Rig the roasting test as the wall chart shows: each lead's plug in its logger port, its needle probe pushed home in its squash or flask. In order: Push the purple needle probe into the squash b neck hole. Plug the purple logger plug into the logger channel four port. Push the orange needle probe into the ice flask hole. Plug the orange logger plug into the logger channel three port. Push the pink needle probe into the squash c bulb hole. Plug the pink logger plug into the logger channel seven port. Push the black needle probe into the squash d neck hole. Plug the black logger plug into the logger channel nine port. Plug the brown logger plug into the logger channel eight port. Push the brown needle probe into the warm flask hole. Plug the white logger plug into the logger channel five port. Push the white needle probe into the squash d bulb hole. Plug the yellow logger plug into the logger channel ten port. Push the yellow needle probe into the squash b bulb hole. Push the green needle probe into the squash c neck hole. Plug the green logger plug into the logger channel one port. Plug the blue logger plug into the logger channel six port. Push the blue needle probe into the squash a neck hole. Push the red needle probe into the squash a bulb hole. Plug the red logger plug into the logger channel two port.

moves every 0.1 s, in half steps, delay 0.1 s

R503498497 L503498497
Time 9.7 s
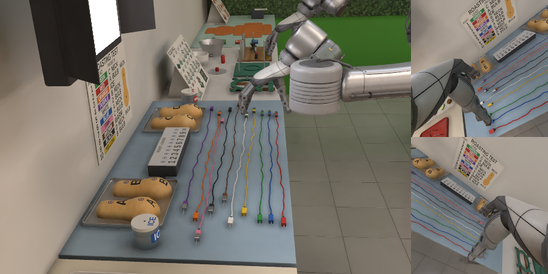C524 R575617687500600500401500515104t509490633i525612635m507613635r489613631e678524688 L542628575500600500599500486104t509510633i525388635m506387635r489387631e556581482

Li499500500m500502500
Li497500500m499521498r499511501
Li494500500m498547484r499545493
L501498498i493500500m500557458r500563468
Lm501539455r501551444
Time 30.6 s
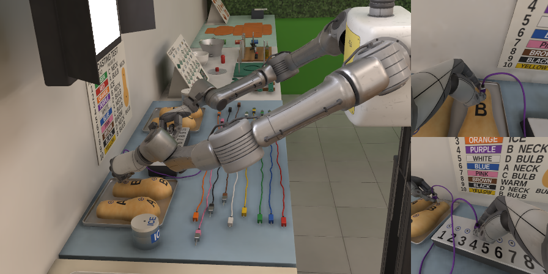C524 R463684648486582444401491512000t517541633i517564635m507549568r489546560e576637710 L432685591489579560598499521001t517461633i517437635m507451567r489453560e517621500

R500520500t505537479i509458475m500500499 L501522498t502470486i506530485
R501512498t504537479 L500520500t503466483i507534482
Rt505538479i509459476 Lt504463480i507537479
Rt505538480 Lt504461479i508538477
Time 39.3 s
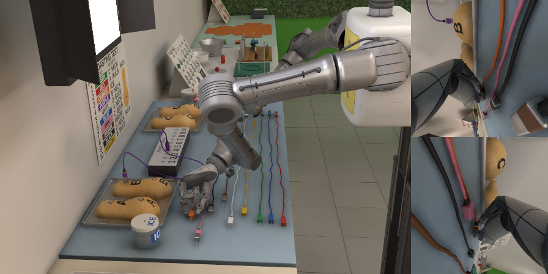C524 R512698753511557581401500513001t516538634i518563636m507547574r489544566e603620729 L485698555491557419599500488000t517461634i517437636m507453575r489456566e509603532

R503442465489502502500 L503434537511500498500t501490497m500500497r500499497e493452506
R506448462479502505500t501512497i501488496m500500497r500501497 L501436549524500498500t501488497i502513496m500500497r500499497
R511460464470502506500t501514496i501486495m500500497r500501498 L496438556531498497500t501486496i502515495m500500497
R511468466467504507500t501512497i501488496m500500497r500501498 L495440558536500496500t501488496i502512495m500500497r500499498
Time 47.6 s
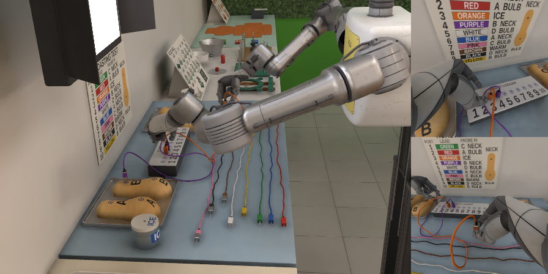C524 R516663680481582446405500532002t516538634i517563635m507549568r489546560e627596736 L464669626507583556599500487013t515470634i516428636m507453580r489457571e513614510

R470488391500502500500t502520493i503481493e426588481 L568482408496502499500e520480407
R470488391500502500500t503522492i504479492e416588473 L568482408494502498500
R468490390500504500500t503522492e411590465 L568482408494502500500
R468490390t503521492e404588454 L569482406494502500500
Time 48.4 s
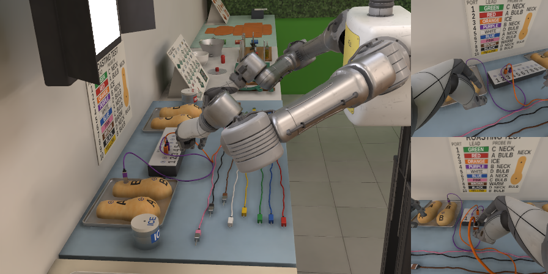C524 R502659635479582447407500537001t517538634i518562635m507549568r489546560e592631721 L490661587506586550599500487013t515470634i516429636m507453580r489457571e525606471

R470490391500504500500t504511497i502489496e401546412 L530520390
R470488391t504510497i502490496e405538407 L522524389496500499500
R470490391500504500500t503509497i501491497e410530403 L518528389496500500500
R470490393t503510497e418522399 L515530390496500500500
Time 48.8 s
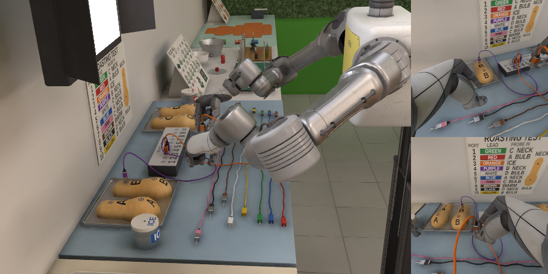C524 R494657609478582447408500539002t516538634i517563635m507549568r489546560e566643698 L496665561506588547599500487013t515470634i516429636m507453580r489457571e543600449

R470490393500504500500t504512496i502488496e425514397 L513530392496500500500
R471490395t504514496i502486495e431508398 L513530392496500500500
R471488395499504502500t504516495i503484494e437502395 L514528394496500500500
R471488395499504502500t504518494i503482493e443496395 L515526403496500499500
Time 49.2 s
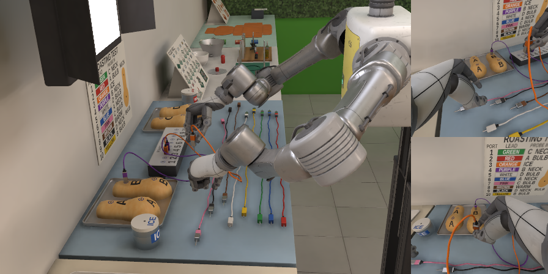C524 R488655589477582448409500541002t517538634i517563635m507549568r489546560e555645682 L498671541505589544599501487013t515470634i516429636m507453580r489457571e556595440

R469488394499504502500t505520493i504479492e449490396 L511520425496500499500
R466492398t505521492i504478491e456486396 L507512452
R459494399499502502500e462482396 L504504478
R453494402499504502500e468476398
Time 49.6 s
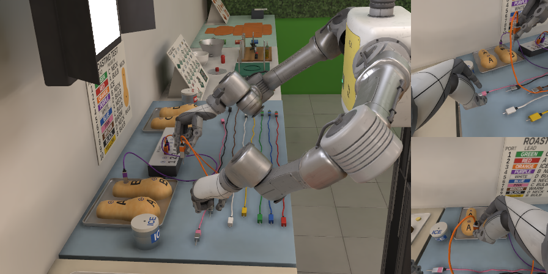C524 R480654566475582449410500543001t517538634i519563636m507549568r489546560e543643660 L500676524506590542599500487013t515470634i516429636m507453580r489457571e566590434

R450496405e471470400
R448498406e475466401
R445500407497502501500e480464399
R444502411e484458400
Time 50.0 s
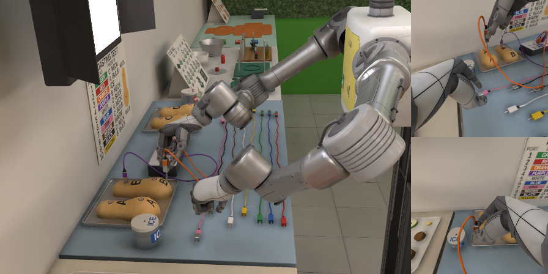C524 R469653544475582449410500544001t517539634i519563636m507549568r489546560e537637638 L500676523506590542599500487013t515470634i516429636m507453580r489457571e566590434

R448514421499502502500e482444416
R458528435499502502500e480434435
R473534464e484450462
R489532489e490474486
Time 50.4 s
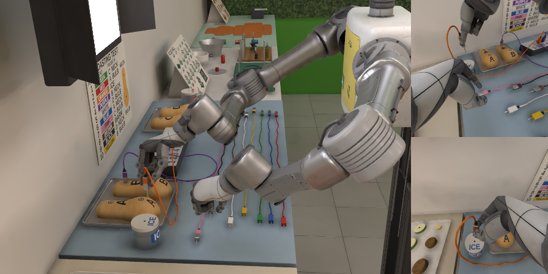C524 R457658525474583450411500546001t517539634i519563636m507549568r489546560e532624619 L500676523506590542599500487013t515470634i516429636m507453580r489457571e566590434

R499520504t505521492e496492499
Rt505518494i501482493e501498498
Rt505515495i501484494
Rt505509498i501491497m500500499
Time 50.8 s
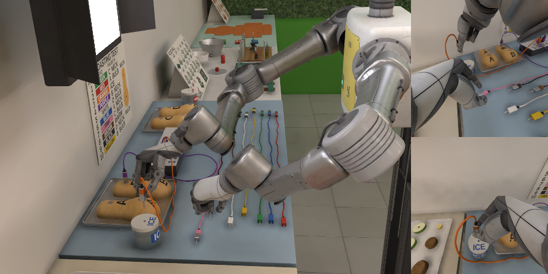C524 R456662525474582449411500546001t517538634i517563635m507549568r489546560e532623619 L500676523506590542599500487013t515470634i516429636m507453580r489457571e566590434

Rt505509498i501491497
Rt505509497
R502498505t505510497
R502498507t505510497 L502498505
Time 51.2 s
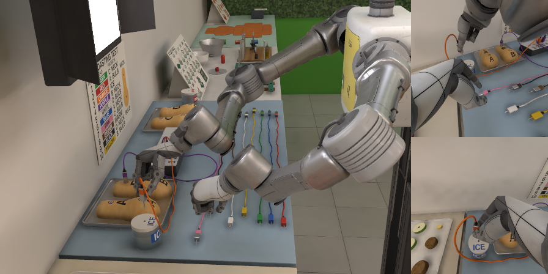C524 R456662525474582449411500546002t516538634i517563635m507549567r489546560e532623620 L500676523506590542599500487013t515470634i516429636m507453580r489457571e566590434

R502498507t505510497m500500501
Rt505509497
Rt505509497
Rt505509498
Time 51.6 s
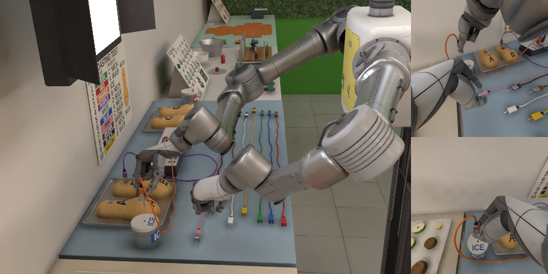C524 R456662526474582449411500546002t516538634i517563636m507549568r489546560e532623620 L500676524506590542599500487013t515470634i516429636m507453580r489457571e566590434

Rt505509498 L503498503
R501506503t505509498e500496496
R501518503497500501500t505510497e499496497
R499530502497500503500t505510497e499496497
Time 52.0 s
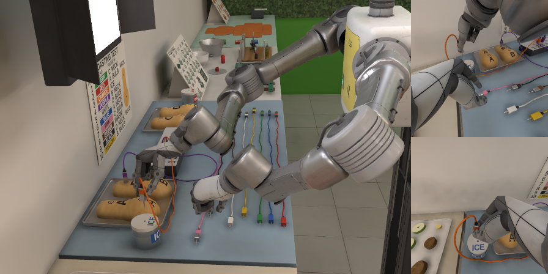C524 R456663525474582449411500546002t516538634i517563636m507549568r489546560e532623620 L500676524506590542599500487013t515470634i516429636m507453580r489457571e566590434

R499536502497500503500t505509497e500496496
R501532503t505509497e500496496
R500520504t505509498e498494495
R503508503t505509498e500496496
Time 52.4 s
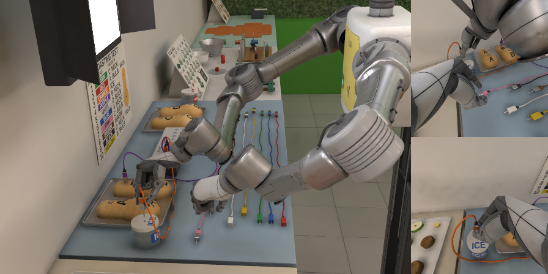C524 R455671525472581448411499546002t516538634i517563636m507549568r489546560e531622620 L500676524506590542599500487013t515470634i516429636m507453580r489457571e566590434

Rt505509498e500498494
R504498501t505509497
Rt505509497
Rt505509497
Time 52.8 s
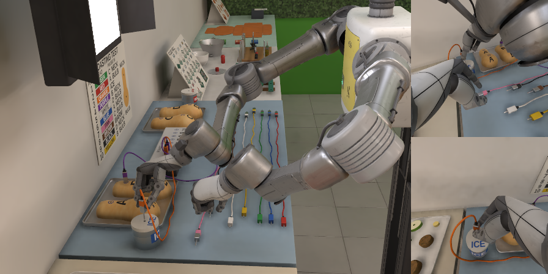C524 R455672526472581448411499546002t516538634i517563636m507549568r489546560e531621620 L500676524506590542599500487013t515470634i516429636m507453580r489457571e566590434

R503504503497500501500t505509498e500498496
R503512503t505509498e500498494
R503518503t505509498e501498492
R502518501t505509497e502498488
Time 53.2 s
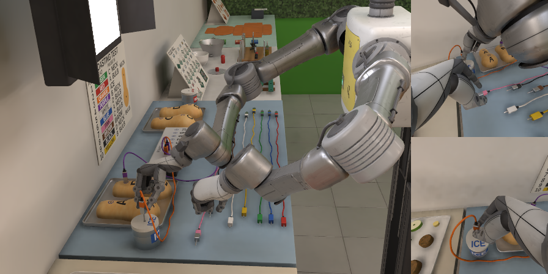C524 R455674526472580447411499546002t516538634i517563636m507549568r489546560e531621620 L500676524506590542599500487013t515470634i516429636m507453580r489457571e566590434

R502512501t505509497e502498490
Rt505510497i502489496 L502498501
R503500503t505509498i501490497
Rt505509498
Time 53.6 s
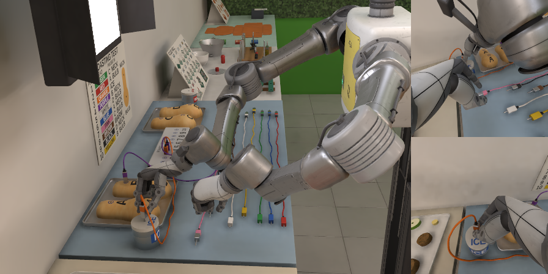C524 R455676526472580447411499546002t516538634i517563635m507549568r489546560e531621620 L500676524506590542599500487013t515470634i516429636m507453580r489457571e566590434

Rt505510497i501491497
Rt505509497
Rt505511497i502488496
Rt505518494i503482493
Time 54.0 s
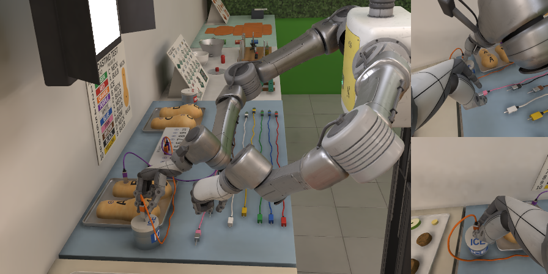C524 R455676526472580447411499546002t516538634i517563636m507549568r489546560e531621620 L500676524506590542599500487013t515470634i516429636m507453580r489457571e566590434

R502498501t506519493i504481492
R502502501t506519493i504480492
R504506501t506519493i503480492e500494489
R503510503t506519493e499490491
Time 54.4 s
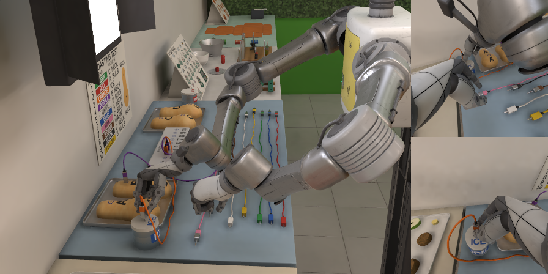C524 R455676525472580447411499546001t517539634i519563635m507549568r489546560e531621620 L500676524506590542599500487013t515470634i516429636m507453580r489457571e566590434

R501512503t506523491i503475489e500492489
R501516503t506527488i505472487e502500488
R501518503t507531486i506468484
R501518503t508535483i507465481
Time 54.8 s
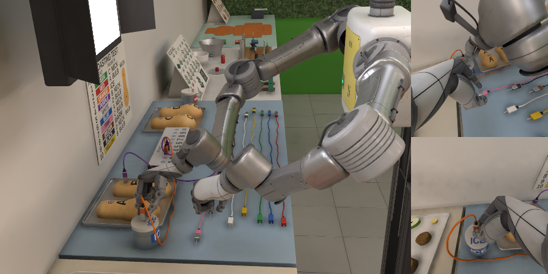C524 R456678526472580447411499546000t517539634i518563635m507549568r489546560e530619619 L500676524506590542599500487013t515470634i516429636m507453580r489457571e566590434

R501514503t508538480i508461477
Rt508540478i508460475
Ri509460476
R501506503t508539479
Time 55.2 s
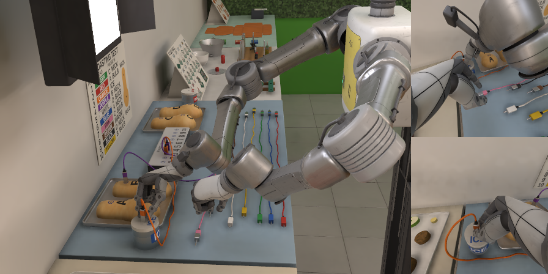C524 R456679526472580447411499546000t517540633i517563635m507549568r489546560e531620619 L500676524506590542599500487013t515470634i516429636m507453580r489457571e566590434

R501502503
R501500503
hold
hold
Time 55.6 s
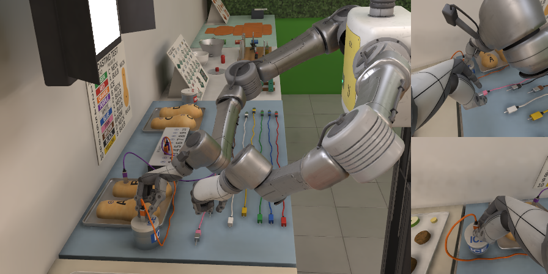C524 R456679526472580447411499546000t517540633i517563635m507549568r489546560e531620619 L500676524506590542599500487013t515470634i516429636m507453580r489457571e566590434

Rt504521492i504478491
R501500503t500499500i500499500
R501498503i500501500
hold
R503496503t500501500i500501500
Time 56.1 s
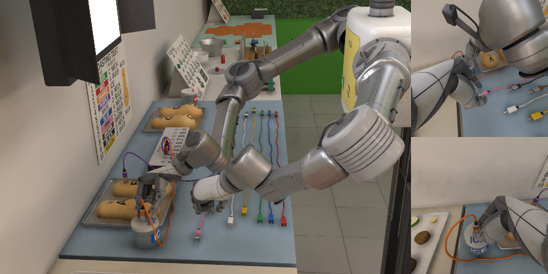C524 R455679526472580447411499546004t516537634i517564635m507549568r489546560e530620619 L500676524506590542599500487013t515470634i516429636m507453580r489457571e566590434

R503492503t500500499
R505480508t499496499i499505499m500500501r500500501 L501498503497500501500
R509466516t499493499i499507499m500501504r500498505 L501498503495500502500
R514444525t499494501i499505500m500499507r500499506e481468534 L502500505493500502500
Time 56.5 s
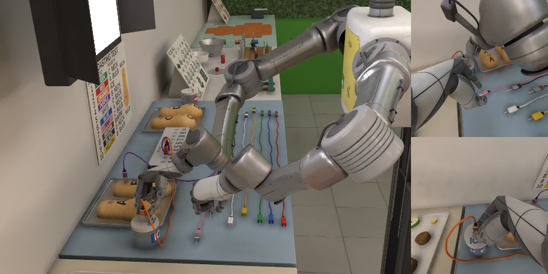C524 R456676527472580447411499546010t516533633i517569635m507549570r489546562e529618622 L499676524505591541599500487013t515470634i516429636m507453580r489457571e566590434

R520430533t500497501i500501501m500496506r500499506e476456542 L502500505491500501500
R533434544505498498500t500500501m500499506r500499506 L500500506489500502500
R547448558512496496500i500499500m500500505 L498502506485500501500
R561468570518496496500r500499503e487466563 L497504507482500502500
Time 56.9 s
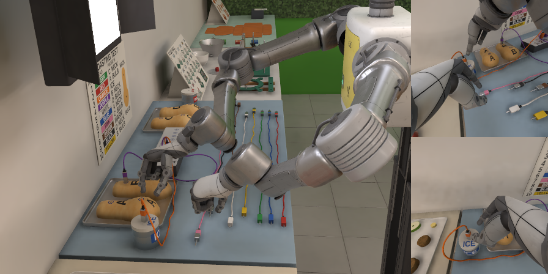C524 R462663536473582450411498545012t515530634i517571636m507547578r489544570e525610634 L499677524504594533599500487013t515470634i516429636m507453580r489457571e563590436

R571482578523494496500e490462567 L497504507482500502500
R574490581526492495500m499500501e492462561 L497504507480500503500
R576492582528492493500e496466556 L498502506480500503500
R574490583528492493500e498466551 L498504506480500503500
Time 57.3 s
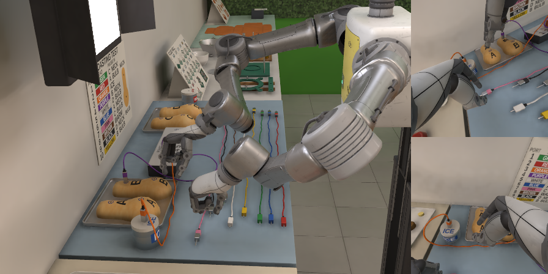C524 R476661551476589461409494541012t515531634i517571636m507547580r489543571e524604645 L498678525503598522599500487013t515470634i516429636m507453580r489457571e558591438

R571492584528494493500e500464551 L497504507480500501500
R565494590529494492500e502462552 L497504507480500501500
R556496596529494492500e506466553 L497504507480500503500
R543496602528492493500e509462561 L497504507482500504500
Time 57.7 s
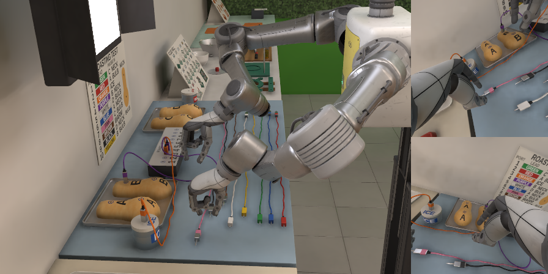C524 R490660569482596478407490535012t515531634i517571636m506547580r489543571e524597657 L497680525501600508599500487013t515470634i516429636m507453580r489457571e553592442

R534498604528492493500e513464562 L499504508482500504500
R526500608528494493500e517466564 L497504507480500503500
R520500608526494493500e519462563 L497502507480500503500
R517502609526494493500e523462564 L497506507480500501500
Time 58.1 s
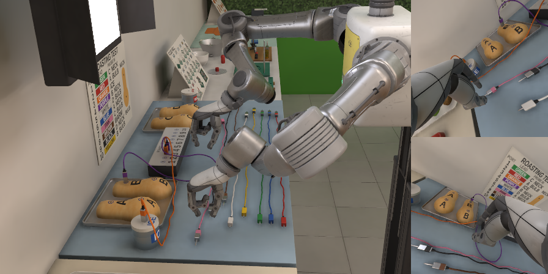C524 R497660594487599497405488528012t515531634i517571636m506547580r489543571e528588674 L496681526499600493599500487013t515470634i516429636m507453580r489457571e545595447

R516502611528494493500e526464563 L497506507480498501500
R516502611527494495500e529468564 L498504506480498503500
R515502608526494495500e533468561 L498504506480500503500
R515502608526494495500e536472558 L497504507480500501500
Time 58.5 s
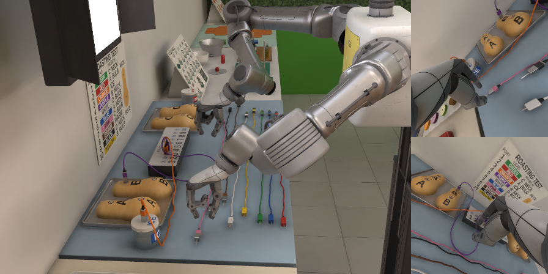C524 R500660615489599513403487522012t515531634i517571636m506547580r489543571e533582684 L495682526497598481599500487013t515470634i516429636m507453580r489457571e540597451

R517502609526494495500e540474560 L497506507480500501500
R517502609526494493500e542476558 L497506507482500504500
R515502608526494495500e544476555 L497504507482500504500
R515502608527494495500e543476550 L498504506480500503500
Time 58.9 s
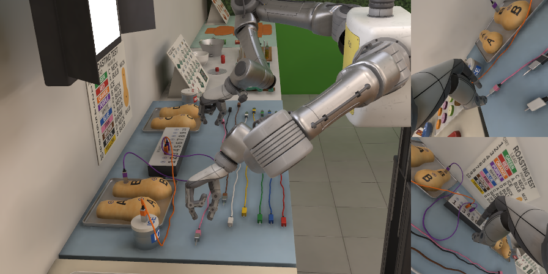C524 R503661638493595530402488514012t515531634i517571636m506547580r489543571e541577697 L494683527496595468599500487013t515470634i516429636m507453580r489457571e534600458

R517502609527494495500e547478552 L498506506480500503500
R516502606526494495500e549480550 L498506506480500501500
R516502606526494495500e551484547 L497506507480500501500
R516502606526494495500e558496551 L497506507482500504500
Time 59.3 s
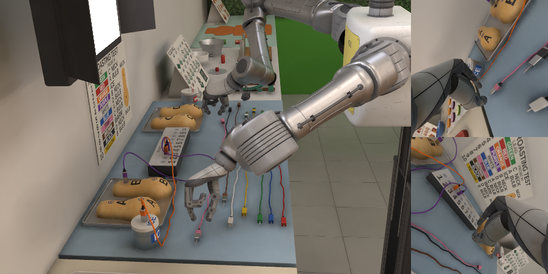C524 R506661662494588547401489507012t515531634i517571636m506547580r489543571e552572708 L493685527494589455599500487013t515470634i516429636m507453580r489457571e529603465

R518504607525494496500e565508554 L498506506482500504500
R518502607525494496500e571516554 L499506504480500501500
R517504609526494495500e572518548 L497506503480500501500
R516508606526494495500e567514542 L496506505482500504500
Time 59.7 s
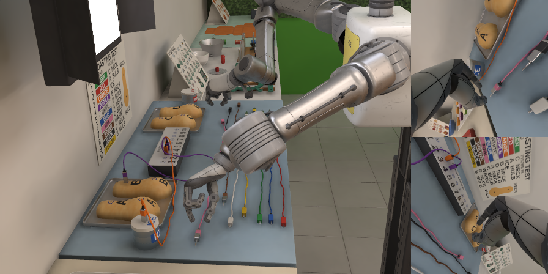C524 R510662688495577564400493500012t515531634i517571636m506547580r489543571e570573722 L492686528493581442599500487013t515470634i516429636m507453580r489457571e524606474

R515512604525494496500e565518537 L496508505482500504500
R516522595522494498500e550518525 L497508503480500501500
R515532587520494499500e540522519 L497508503480498501500
R512542571516494497500e529528515 L497508503482498504500
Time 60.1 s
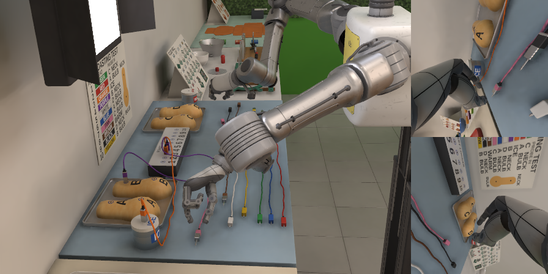C524 R513666709494566575400496495012t515531634i517571636m506547580r489543571e582577728 L490688529492572431599500488013t515470634i516429636m507453580r489457571e520610481

R510548559513496499500e515530510 L497506503482500504500
R509554550511498500500 L497506503482500502500
R507558543509498499500 L497506503485500501500
R507562539507498498500 L499506502487500501500
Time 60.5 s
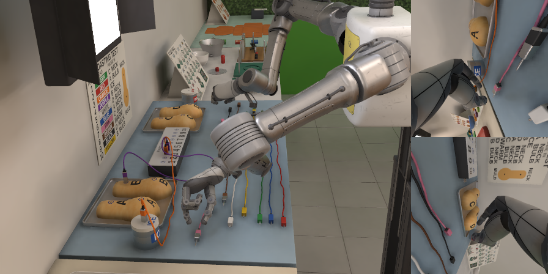C524 R514676720493560580400498493012t515531634i517571636m506547580r489543571e584582730 L489689529491563423599500488013t515470634i516429636m507453580r489457571e518612487

R508560537507498498500 L500504500490500503500
R506550530506498500500 L501502498493500502500
R505536521504498500500 L501500498496500500500
R505518508
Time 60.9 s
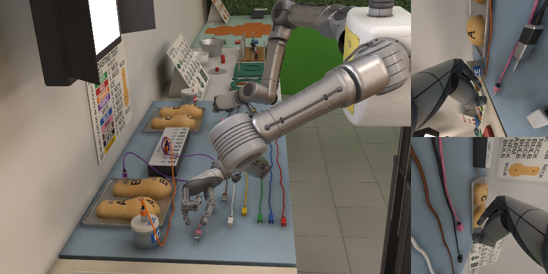C524 R515688728493556583400500492012t515531634i517571636m506547580r489543571e583590729 L489689529490558419599500488013t515470634i516429636m507453580r489457571e517614491

R504502501
hold
hold
hold
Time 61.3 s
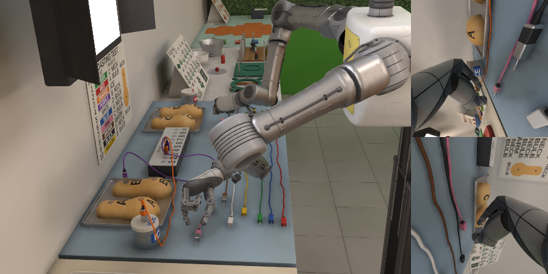C524 R515689729493556583400500491012t515531634i517571636m506547580r489543571e583591729 L489689529490557419599500488013t515470634i516429636m507453580r489457571e517614491

hold
R501498496
R500496494 L501500496
hold
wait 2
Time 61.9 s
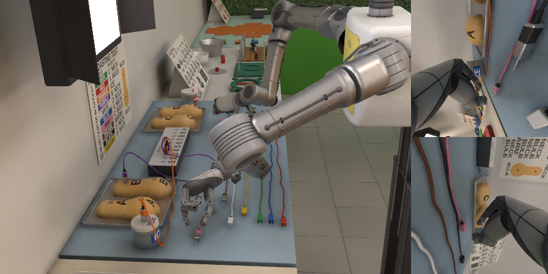C524 R515689728493556583400500491012t515531634i517571636m506547580r489543571e583591729 L489690529490557419599500488013t515470634i516429636m507453580r489457571e517614491

R503510499 L503510497
R501522498 L506522496
R501532498498500499500 L506532496e501516513
R501536498 L505536498500502500500
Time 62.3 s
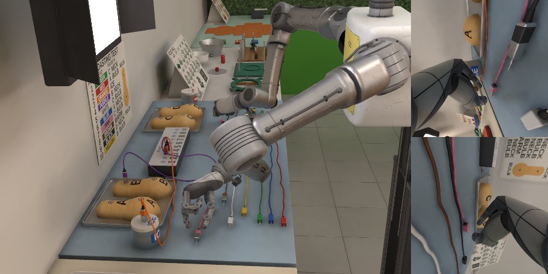C524 R515693729493556583400500491012t515531634i517571636m506547580r489543571e582593728 L489693529490557419599500488013t515470634i516429636m507453580r489457571e518616491

R500534500 L504534500
R501526498498502499500 L504526500
R501512498 L501514496500500500500
R503502497
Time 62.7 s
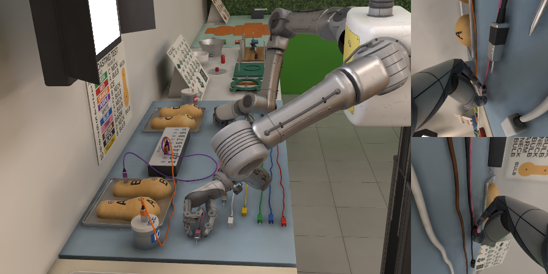C524 R515699729494557582400500492012t515531634i517571636m506547580r489543571e580598727 L490699529490557418599500488013t515470634i516429636m507453580r489457571e519620494

hold
hold
Rt501502500i500498500 Lt500498500i500503500
Rt501505500i500495500 Lt501494500i501507500
Ri500495500
